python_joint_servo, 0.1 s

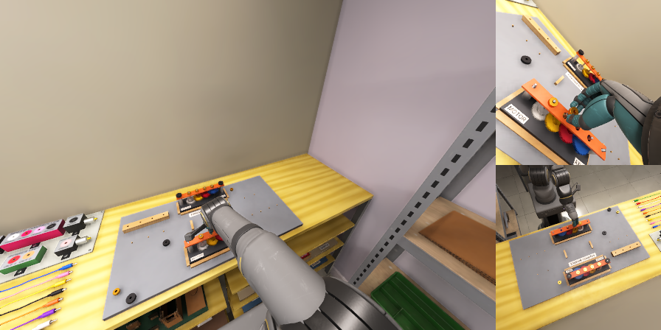R joints 18 -18 31 133 3 27 12, 408 90 114, 0 0 -100, 100 2 0, 11, tips 13 27 104, 20 51 105, 6 51 105. Torso joints 507. Base. Camera 20 122 624, 76 -35 -55, -42 -91 0
arm.servo_j([0.314, -0.322, 0.540, 2.322, 0.047, 0.467, 0.203])
arm.gripper.move(0.011)
arm.move_thumb(0.013, 0.027, 0.104)
arm.move_index(0.020, 0.051, 0.105)
arm.move_middle(0.006, 0.051, 0.105)
torso.move(0.507)
base.move(0.000, 0.000, 0.000)

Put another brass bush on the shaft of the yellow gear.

arm.servo_j([0.319, -0.315, 0.548, 2.327, 0.041, 0.455, 0.211])
arm.gripper.move(0.000)
arm.move_thumb(0.014, 0.033, 0.103)
arm.move_index(0.019, 0.048, 0.104)
arm.move_middle(0.005, 0.047, 0.104)
